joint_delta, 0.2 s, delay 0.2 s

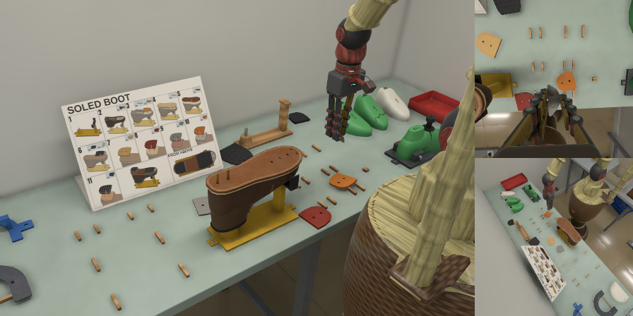R joints 16 -3 41 109 -2 33 -13, 438 -123 205, 0 -2 -100, -4 -100 2, 23. Torso joints 299. Base. Camera -251 759 835, 66 -50 -56, -60 -80 2

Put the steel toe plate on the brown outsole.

R350469484521514531638495
